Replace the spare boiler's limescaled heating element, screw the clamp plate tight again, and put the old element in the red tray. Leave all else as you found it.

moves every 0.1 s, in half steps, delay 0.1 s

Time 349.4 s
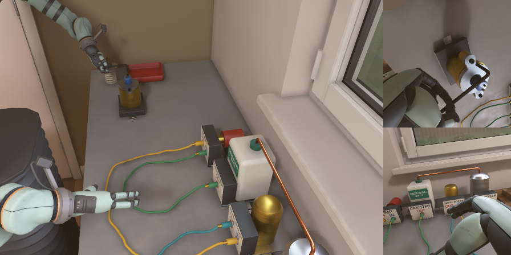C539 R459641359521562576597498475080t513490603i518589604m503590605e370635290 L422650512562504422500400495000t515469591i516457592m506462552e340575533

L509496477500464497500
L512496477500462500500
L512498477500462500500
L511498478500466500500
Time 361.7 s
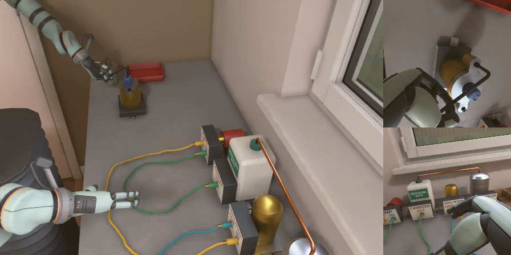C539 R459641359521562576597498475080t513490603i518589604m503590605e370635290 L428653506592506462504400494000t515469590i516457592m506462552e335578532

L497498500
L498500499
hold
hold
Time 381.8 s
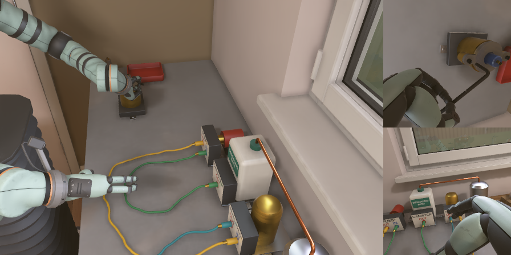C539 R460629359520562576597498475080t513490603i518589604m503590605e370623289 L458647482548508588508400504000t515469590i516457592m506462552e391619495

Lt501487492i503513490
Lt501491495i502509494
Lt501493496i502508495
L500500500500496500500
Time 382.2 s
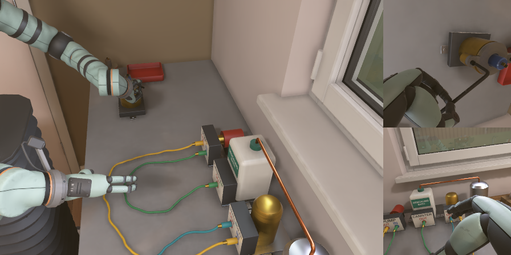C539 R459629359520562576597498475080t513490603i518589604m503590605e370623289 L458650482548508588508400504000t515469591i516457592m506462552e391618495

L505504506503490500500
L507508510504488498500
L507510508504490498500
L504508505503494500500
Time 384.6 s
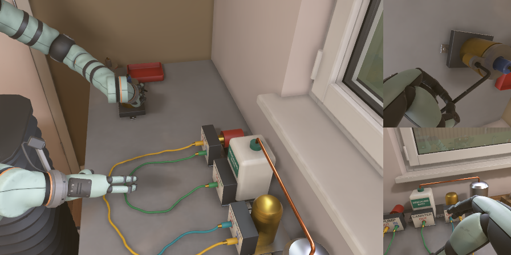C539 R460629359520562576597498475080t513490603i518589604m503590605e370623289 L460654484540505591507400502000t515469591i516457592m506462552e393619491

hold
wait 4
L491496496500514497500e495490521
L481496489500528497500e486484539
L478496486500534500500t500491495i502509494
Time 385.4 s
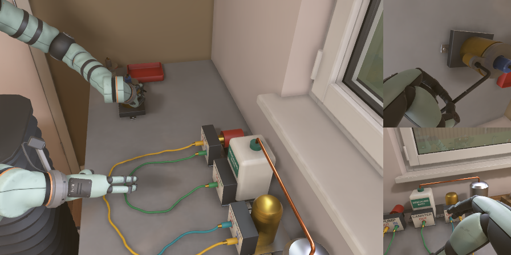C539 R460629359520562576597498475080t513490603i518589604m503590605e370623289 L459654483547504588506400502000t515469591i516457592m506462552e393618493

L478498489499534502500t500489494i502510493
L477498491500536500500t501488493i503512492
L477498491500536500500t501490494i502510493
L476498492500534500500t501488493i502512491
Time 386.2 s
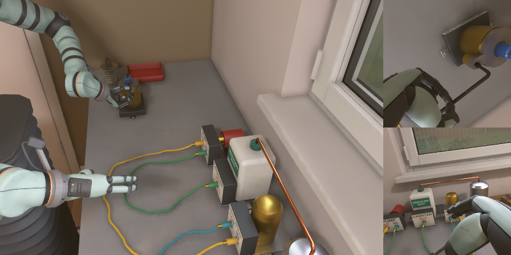C539 R459629359520562576597498475080t513490603i518589604m503590605e370623289 L451654477585504553506400498000t515469591i516457592m506462552e385608511

L474498501500534500500t502483489i503516487
L474498501500536500500
L475498504502536501500
L475498504502534501500
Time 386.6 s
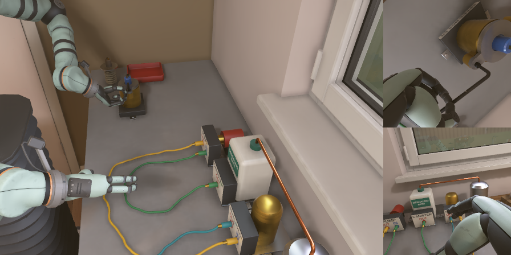C539 R459629359520562576597498475080t513490603i518589604m503590605e370623289 L446654476596504528505400497000t515469591i516457592m506462552e381599519

L475496507500534500500
L476496509500534500500
L476498509500534500500
L477498511500534500500
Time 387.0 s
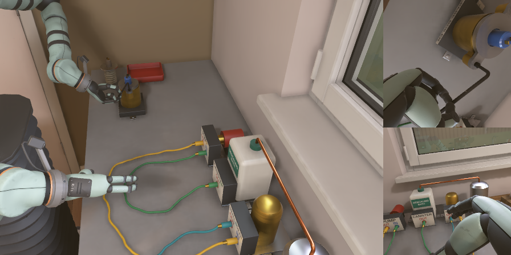C539 R459629359520562576597498475080t513490603i518589604m503590605e370623289 L441654476600504503504400495000t515469591i516457592m506462552e375590526

L476498512500536500500e479452519
L477498515500536500500
L479498515500534500500
L480498517500534500500
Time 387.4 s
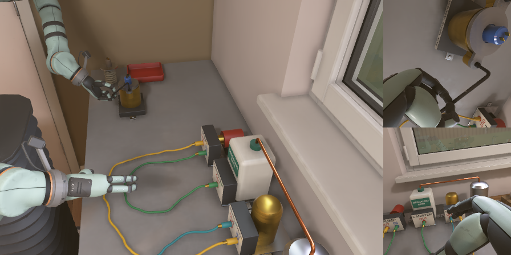C539 R459629359520562576597498475080t513490603i518589604m503590605e370623289 L436654477597504476503400495000t515468591i516457592m506462552e370580530

L480498517503534500500
L481498519503534500500
L481496519500534500500
L484498518500530500500
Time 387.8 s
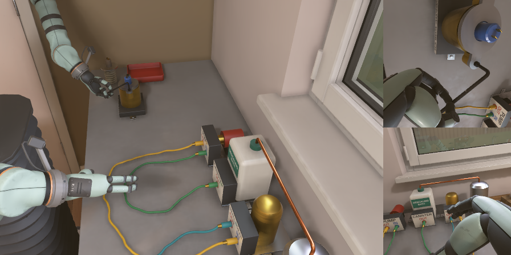C539 R460629359520562576597498475080t513490603i518589604m503590605e370623289 L432654480587504451501400494000t515468591i516457592m506462552e363573532

L487498515500526497500e465502504
L488498516501522498500e470502503
L489500522503520500500e496486502
L489500522503522500500e526474499
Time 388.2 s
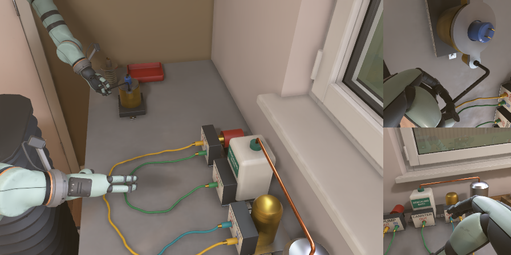C539 R459629359520562576597498475080t513490603i518589604m503590605e370623289 L429654482576504435500400494000t515468591i516457592m506462552e356573533

L491500518502522501500e537470497
L493500512500514500500
L497498508500504500500
hold
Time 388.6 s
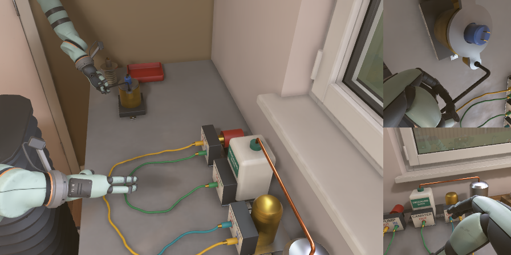C539 R460629359520562576597499475080t513490603i518589604m503590605e370623289 L428654484567504426499400494000t515468591i516457592m506462552e361567533

hold
L496500512500512500500
L493500522500526500500
L493498527501532498500
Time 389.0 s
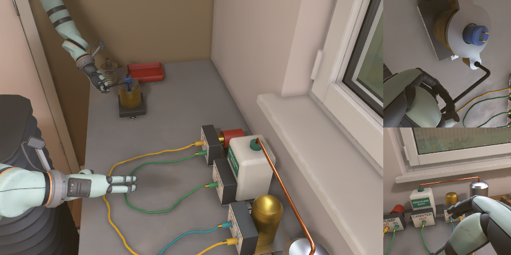C539 R459629359521562576597498475080t513490603i518589604m503590605e370623289 L427654485562504422499400494000t515468591i516457592m506462552e363566533

L493498527500532500500
L494500528500532500500
L497498528500532500500
L499498529500532500500
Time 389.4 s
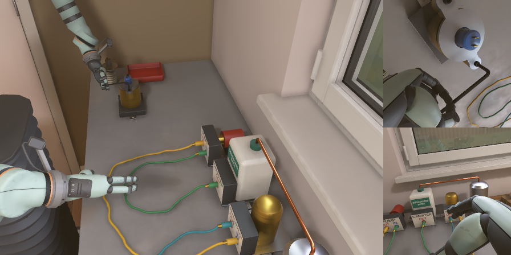C539 R460629359520562576597498475080t513490603i518589604m503590605e370623289 L425654489542504409498400494000t515468591i516457593m506462552e371563531

L499500529501532498500
L500500530501532498500
L502498528500530500500
L500498520500518500500
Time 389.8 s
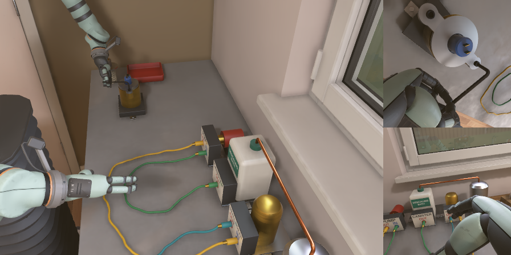C539 R459629359520562576597498475080t513490603i518589604m503590605e370623289 L425654493521505402496400494000t515468591i516457593m506462552e378564529

hold
hold
L498498499501486498500
L497498490500472500500
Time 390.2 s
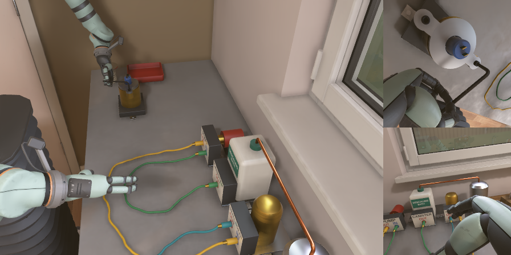C539 R460629359520562576597498475080t513490603i518589604m503590605e370623289 L424654495513505401496400495000t515468591i516457593m506462552e381564528

L496498485498468499500
L499498482500470497500
L501494486500480500500
L500492493500492500500
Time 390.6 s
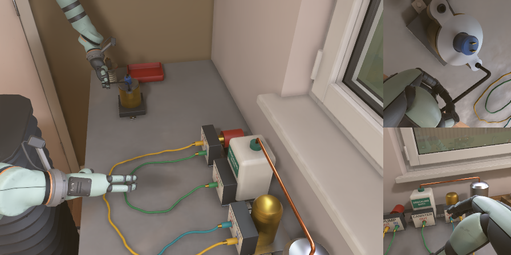C539 R459629359520562576597498475080t513490603i518589604m503590605e370623289 L425654491536505407497400494000t515468591i516457593m506462552e375563530

L500492497t502485490i503514488
L499494502t502484489i503516487
L499494502t502488492i503512490
L498492499t501492495i502508493
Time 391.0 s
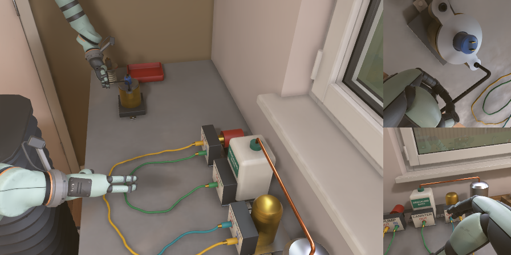C539 R460629359520562576597498475080t513490603i518589604m503590605e370623289 L425653491537505407497400494000t515468591i516457592m506462552e373562530

Lt501493496i502508494
L498492499
L500492500
L500490497
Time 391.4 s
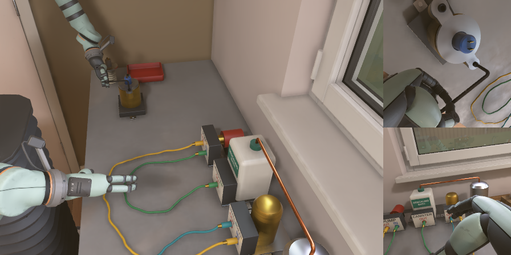C539 R459629359520562576597498475080t513490603i518589604m503590605e370623289 L425652491537505407497400494000t515469590i516457592m506462552e373561531

L500488497
L498488499
L498488499
L498488499
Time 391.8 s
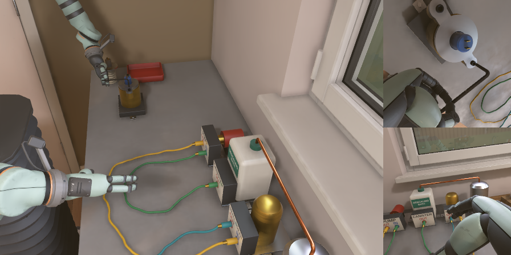C539 R459629359520562576597498475080t513490603i518589604m503590605e370623289 L425651491537505407497400494000t515469590i516457592m506462552e373560531

hold
hold
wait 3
L497496498
L498494496
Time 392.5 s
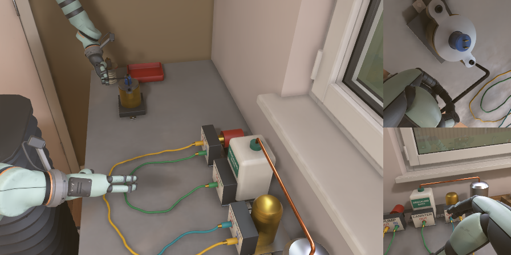C539 R459629359520562576597498475080t513490603i518589604m503590605e370623289 L425650491537505407497400494000t515469590i516457592m506462552e372559531

L500496497
hold
hold
hold
L498474499
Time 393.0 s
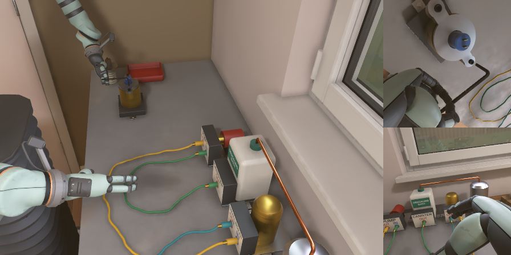C539 R459629359520562576597498475080t513490603i518589604m503590605e370623289 L425650491537505407497400494000t515469590i516457592m506462552e372559531

L498452499497498500500
L504452498488492503500
L510464497476486505500t501492495
L513482499467482508500t501492496
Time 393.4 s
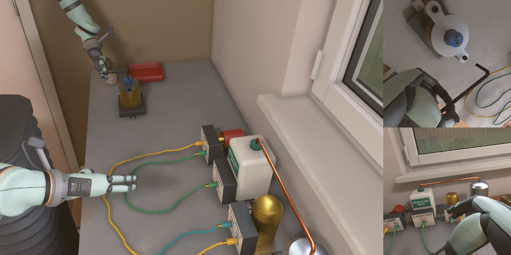C539 R459629359520562576597498475080t513490603i518589604m503590605e370623289 L426642491540501408499400498000t515469590i516457592m506462552e369555531

L516494499461480509500
L517498497461478509500
L515498496461476509500t501490494i502510493
L514498495461476509500t502488493i503511492
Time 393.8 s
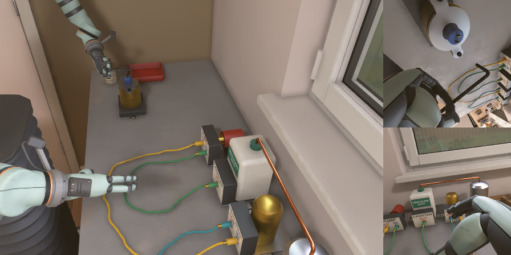C539 R459629359520562576597498475080t513490603i518589604m503590605e370623289 L430640491553481418503403525000t515469590i516457592m506462552e370560531

L514498495461476509500t502487492i503513490
L515498496461478509500t502485491i503514489
L516498495461478509500t502484490i504515488
L516498495460480508500
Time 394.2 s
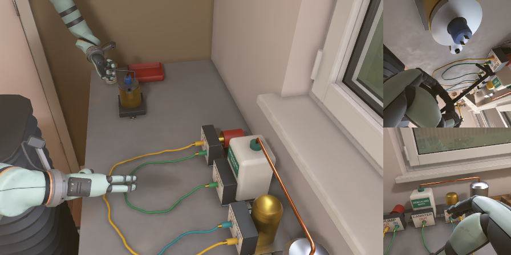C539 R459629359520562576597498475080t513490603i518589604m503590605e370623289 L434639491567465434503413549000t515469590i516457592m506462552e371568531

L515498496460482508500
L515498493458482506500
L515498493458484506500
L515498493456486505500
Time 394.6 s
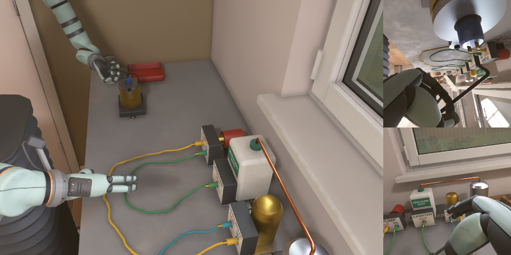C539 R459629359520562576597498475080t513490603i518589604m503590605e370623289 L438639491577453458499432574000t515468590i516457592m506462552e372577530

L516498495456486505500
L516498495456486505500t502485491i503514489
L515498493456486505500t502484490i504515488
L515496493456488505500
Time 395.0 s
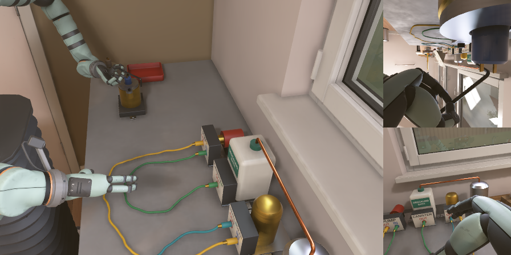C539 R459629359520562576597498475080t513490603i518589604m503590605e370623289 L442639491583447483493460591000t515468590i516457592m506462552e372587528

L516496495456488505500t502488493i503512491
L516496495456486505500t501492496i502508495
L516496495458486504500t501493496
L515494493456488502500
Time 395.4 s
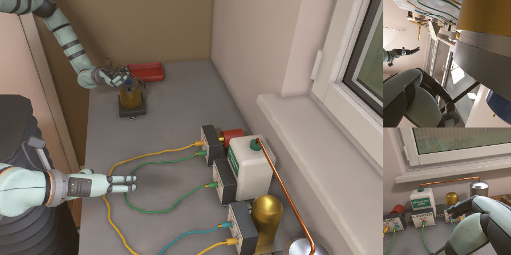C539 R459629359520562576597498475080t513490603i518589604m503590605e370623289 L447639491585450513483496598000t515469590i516457592m506462552e371595525

L516494495456488502500e503532482
L516494495457488501500
L516494495456490500500
L516494495456490500500
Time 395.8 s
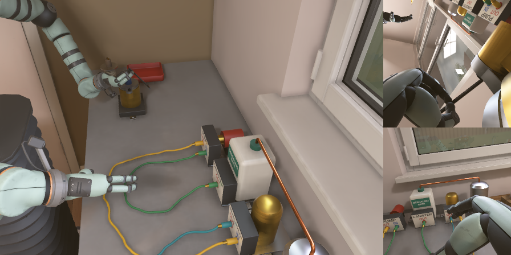C539 R459629359520562576597498475080t513490603i518589604m503590605e370623290 L451639491584459536474528592000t515469590i516457592m506462552e371602521

L515494496460490500500
L510494497474494501500
L501496498
hold
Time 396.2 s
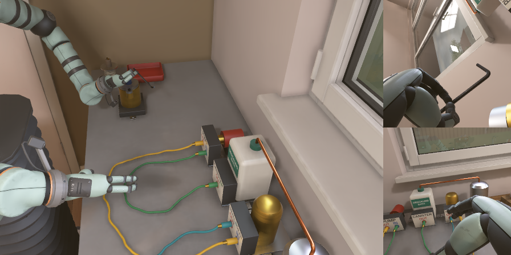C539 R459629359520562576597498475080t513490603i518589604m503590605e370623290 L454639491581472551469552579000t515469590i516457592m506462552e370608518

hold
L506494499481494499500
L514492498463490500500
L516494495456490500500
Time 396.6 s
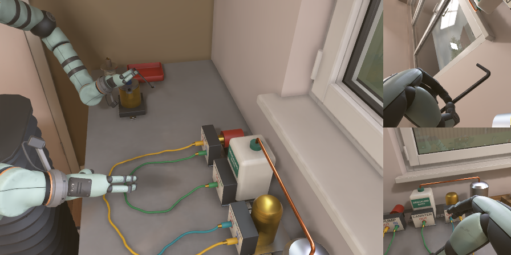C539 R459629359520562576597498475080t513490603i518589604m503590605e370623290 L455639491580475554467557575000t515469590i516457592m506462552e370609517

L518492496456488500500e505524479
L517492497456488500500
L517492497456488500500
L517492497456486500500
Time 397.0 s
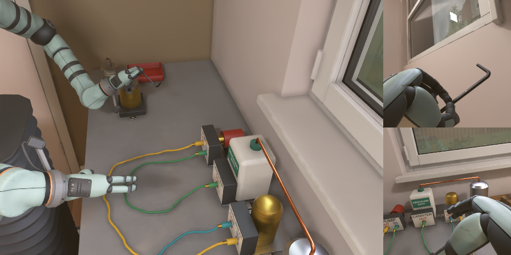C539 R459629359520562576597498475080t513490603i518589604m503590605e370623289 L459638490575495566462578549000t515469590i516457592m506462552e370615513

L518490499457486498500
L518490499458486499500
L518492499458484499500e509520474
L517492500457484501500
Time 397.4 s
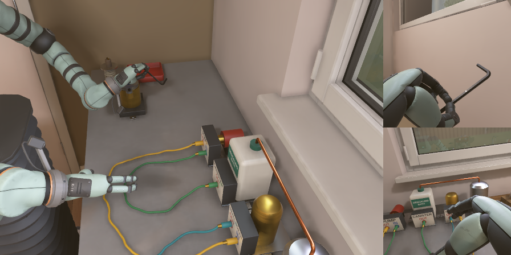C539 R459629359520562576597498475080t513490603i518589604m503590605e370623289 L464638491568518571459590517000t515469590i516457592m506462552e371621507

L517490500457484498500
L517492500457484498500
L517492500457484501500
L517490500457484501500
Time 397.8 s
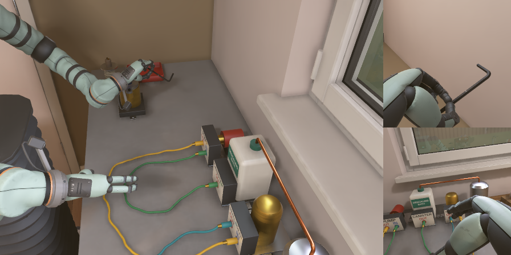C539 R460629359520562576597498475080t513490603i518589604m503590605e370623289 L468638491559541569460590481000t515469590i516457592m506462552e373625500

L519492501458484499500t501491496i502509494e520512465
L519492501460482500500t501492496i502508495e523508465
L520492503459482502500
L520492503459482505500
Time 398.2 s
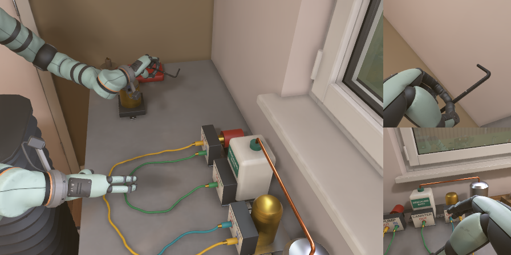C539 R459629359520562576597498475080t513490603i518589604m503590605e370623290 L472637491551562559464578449000t515469590i516457592m506462552e377628492

L519492504459480505500t501491495i502509493
L519490504460480508500t501489494i502511492
L519492504460480508500t501491495i502509493
L520492503460478508500t501489494i502511492
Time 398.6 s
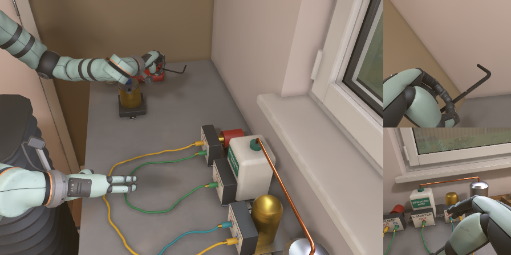C539 R459629359520562576597498475080t513490603i518589604m503590605e370623290 L476637491542579546470559426000t515469590i516457592m506462552e383630482

L519494504461478509500t501487493i502512491e548484458
L519494504462480507500t502486492i503514490
L518492506461480506500t502484491i503515488
L516494505464482506500t503484490i504516487
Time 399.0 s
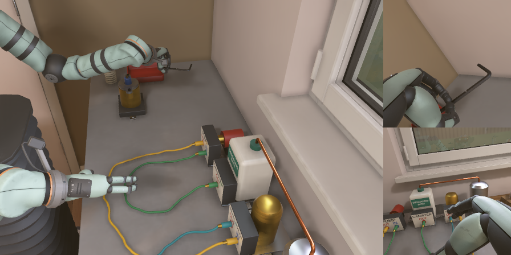C539 R460629359520562576597498475080t513490603i518589604m503590605e370623289 L481637491530593522482529406000t515468590i516457592m506462552e394627472

L515496503471484506500
L506496502483490503500t502486491i503514488
L499496502494498501500t502487492i503513490
Lt501492496i502509494
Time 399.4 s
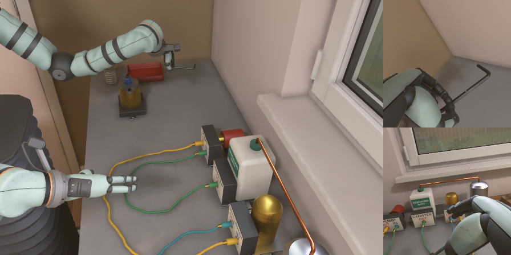C539 R460629359520562576597498475080t513490603i518589604m503590605e370623289 L484637491524597504492507401000t515468590i516457592m506462552e401622466

Lt501493496i502508494
hold
L499496502
B498496500
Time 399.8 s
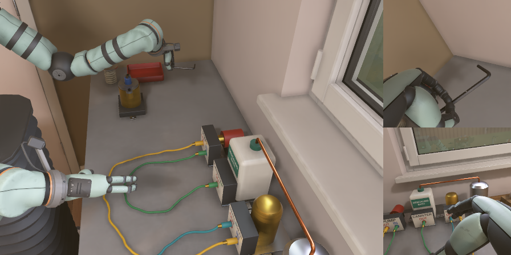C539 R459629359520562576597498475080t513490603i518589604m503590605e370623289 L484637491524597504492506401000t515469590i516457592m506462552e401622466

B492485500
B485472500
B480463500
B479461500
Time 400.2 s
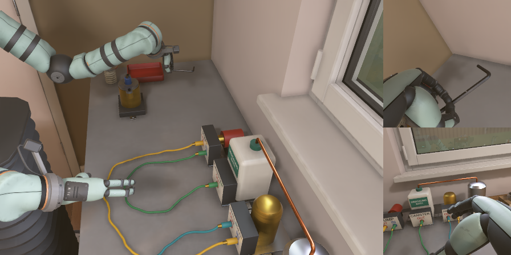C539 R458628354520562575597498475080t513490603i518589604m503590605e368623283 L483638486524597503492505400000t515469590i516457592m506462552e399622459

B482466500
B489479500
hold
hold
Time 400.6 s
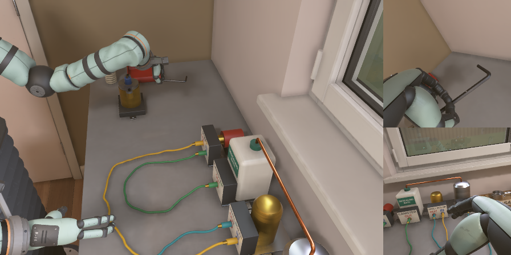C539 R452629334521561577597498475080t513490603i518589604m503590605e364623267 L477635466525597505492508401000t515469590i516457592m506462552e395622444

hold
hold
hold
hold
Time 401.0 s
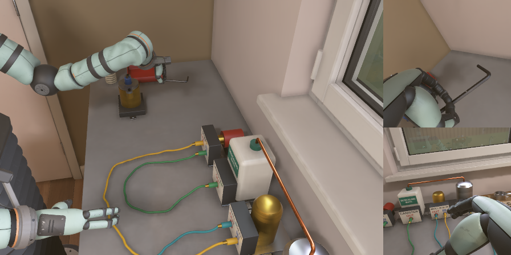C539 R454629339520562576597498475080t513490603i518589604m503590605e364623268 L478637471524597504492506401000t515469590i516457592m506462552e395622445

hold
L499500504
hold
hold
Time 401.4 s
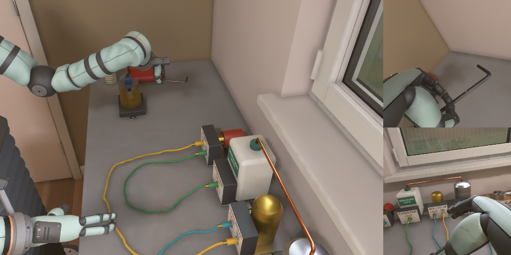C539 R453629336520562576597498475080t513490603i518589604m503590605e364623267 L478636468524597505492507401000t515469590i516457592m506462552e395622444

L497520500
L496546499
L496572499
L496594502
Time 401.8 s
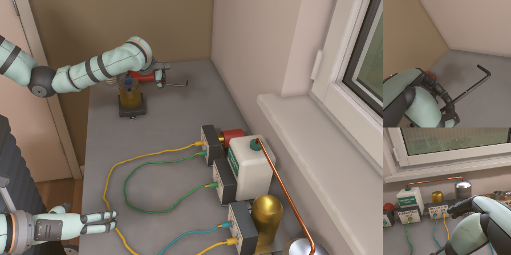C539 R453629337520562576597498475080t513490603i518589604m503590605e364623267 L478642469524597505492507401000t515469590i516457592m506462552e393623445

L496604505t501492496i502509494e484510518
L498604506t501490495i502510493e491504518
L496604505t502488494i503512491e497500510
L496598502t502487493i503513490e506494505
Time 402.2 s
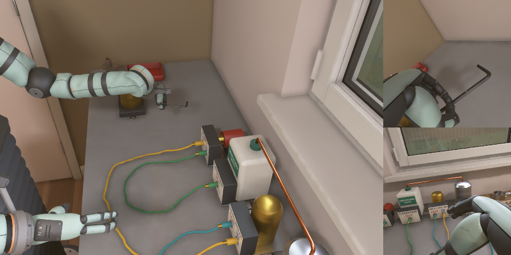C539 R453629337520562576597498475080t513490603i518589604m503590605e364623267 L478664469524597505492507401000t515469590i516457592m506462552e390625448

L497576500t502485491i503514488
L497552500t503484490i504516487
L497524500498500499500
hold
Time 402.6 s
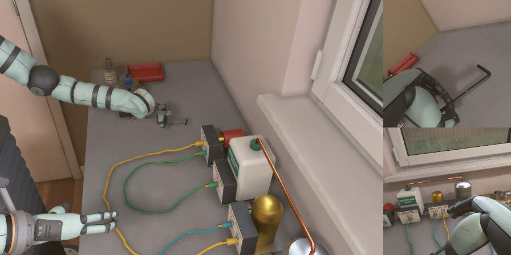C539 R453629337520562576597498475080t513490603i518589604m503590605e364623267 L478682470524597505492507401000t515469590i516457592m506462552e392624448

Lt502485492i503514489
Lt502490495i503511492
Lt501493496i502508494
hold
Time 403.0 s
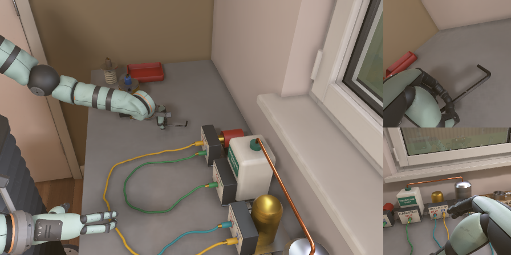C539 R453629337520562576597498475080t513490603i518589604m503590605e364623267 L478683470524597504492506401000t515468590i516457592m506462552e392624448

L499506502501498498500
L498520499504498495500
L498524499503498492500
L497518500
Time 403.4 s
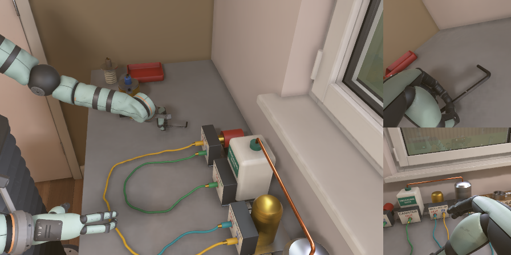C539 R453629337520562576597498475080t513490603i518589604m503590605e364623267 L478685470526596506493508401000t515469590i516457592m506462552e393623447

L499512502
L499508502
L497506500t501496498i501504497
Lt500500501i500501500
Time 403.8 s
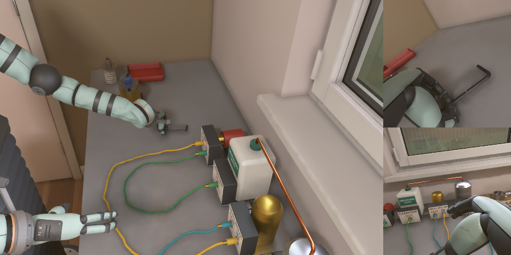C539 R453629337520562576597498475080t513490603i518589604m503590605e364623267 L478689470528596507494509401000t515469590i516457592m506462552e395622446

Lt500501500i500499500
Lt500502500i500498500
Lt500503499i500497500
Lt500504500i499494500m500501502
